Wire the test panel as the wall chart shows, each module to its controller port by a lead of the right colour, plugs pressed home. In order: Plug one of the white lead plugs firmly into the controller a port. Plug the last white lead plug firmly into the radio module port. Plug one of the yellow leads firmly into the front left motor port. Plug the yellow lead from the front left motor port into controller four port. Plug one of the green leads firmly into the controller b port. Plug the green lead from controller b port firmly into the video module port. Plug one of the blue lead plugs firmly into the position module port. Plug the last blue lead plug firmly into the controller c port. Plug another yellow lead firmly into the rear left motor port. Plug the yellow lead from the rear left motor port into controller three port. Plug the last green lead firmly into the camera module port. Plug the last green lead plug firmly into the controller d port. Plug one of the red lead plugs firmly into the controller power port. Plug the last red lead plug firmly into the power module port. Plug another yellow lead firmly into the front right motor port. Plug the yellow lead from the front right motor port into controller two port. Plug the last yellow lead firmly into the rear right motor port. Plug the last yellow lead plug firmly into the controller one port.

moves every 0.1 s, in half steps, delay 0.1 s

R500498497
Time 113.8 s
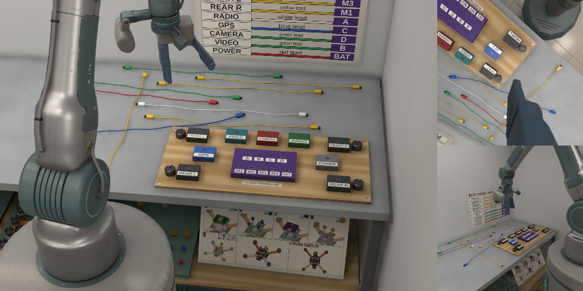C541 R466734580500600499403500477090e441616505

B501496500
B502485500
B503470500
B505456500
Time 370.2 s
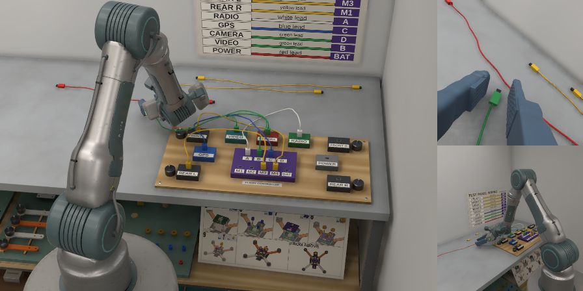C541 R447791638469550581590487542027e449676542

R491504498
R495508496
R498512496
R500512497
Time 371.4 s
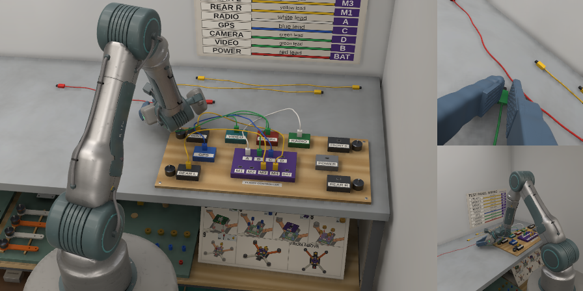C541 R445795637469549581590487542010e450678545

hold
hold
R506480499498496499500
R514458501494492498500
R527450498489484494500
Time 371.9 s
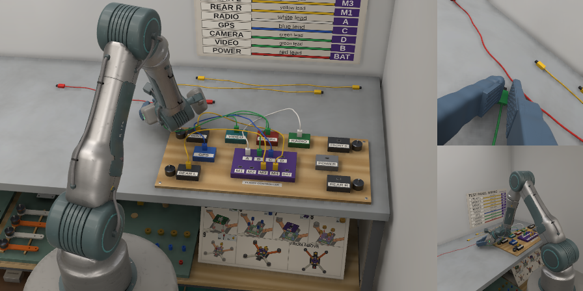C541 R446793638468549581589487543003e450678544

R532450497486478492500
R524470495489486494500
R508488496
hold
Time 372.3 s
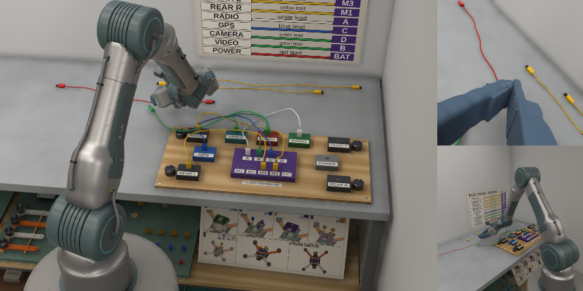C541 R452785637461557572583488554000e451673538

R497496498501500498500
hold
R498498499
hold
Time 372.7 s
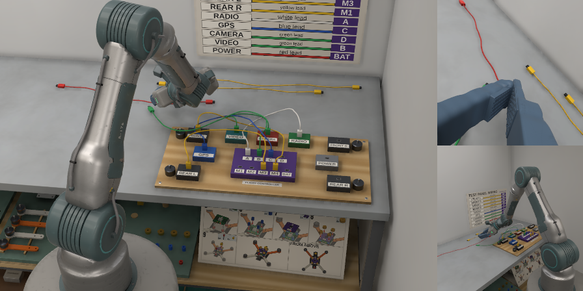C541 R452785637461557572583488554000e451673538

hold
R498494496500500500521
R498492496
hold
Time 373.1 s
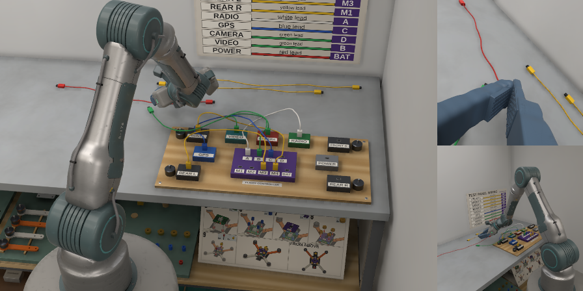C541 R451785637461557572583488554000e451673538

hold
hold
hold
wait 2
R498480499
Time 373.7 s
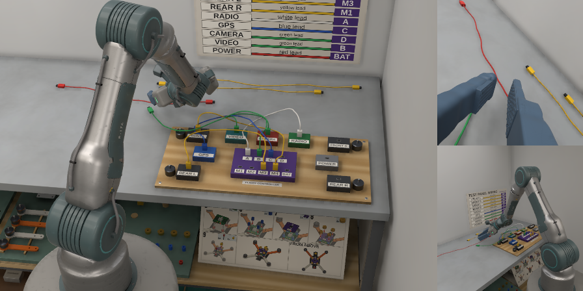C541 R451784637461557572583488554021e451673537

R498462499
R500448497
R500442497
R498444499
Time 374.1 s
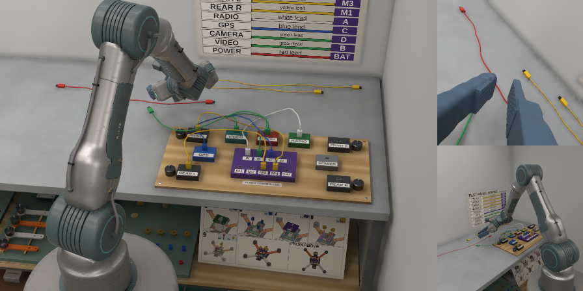C541 R451778637461557572583488555021e449670534

R498454499
R498474499
hold
hold
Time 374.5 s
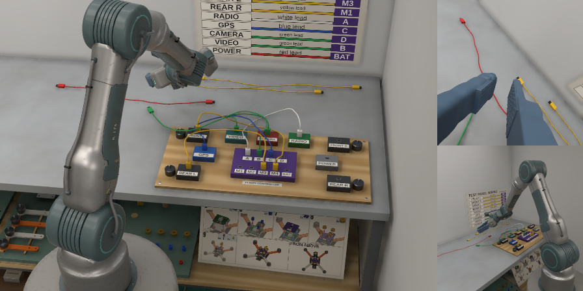C541 R452769637461557572583488554021e447667529

hold
hold
R492496497503504500504
R484502495504510501508
R476534495506514502500
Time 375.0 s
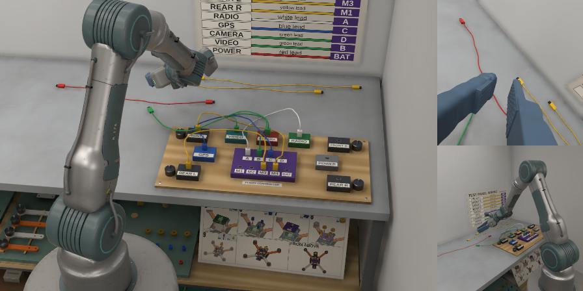C541 R451769638462557573584487553021e446666528

R474566498509514504500
R478580499509512504500
R485572496508508503500
R491556496506504502500
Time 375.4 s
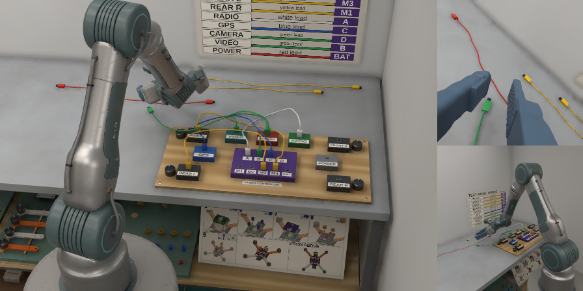C541 R446781637468552579589487544029e446670535

R497540498
R498520499
R498504499500502500500
hold
